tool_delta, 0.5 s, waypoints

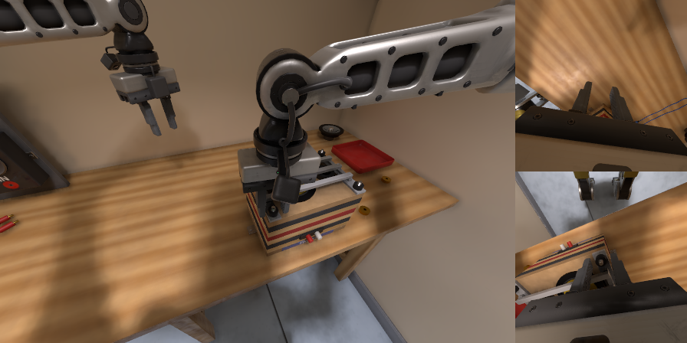R 29 256 201, 0 100 0, -98 0 -21, 34. L -230 188 395, 0 100 0, 56 0 83, 34. Base. Head 0 40. Camera 1303, 0 64 76, 100 0 0

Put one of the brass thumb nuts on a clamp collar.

R489438459500500481509 L500500500
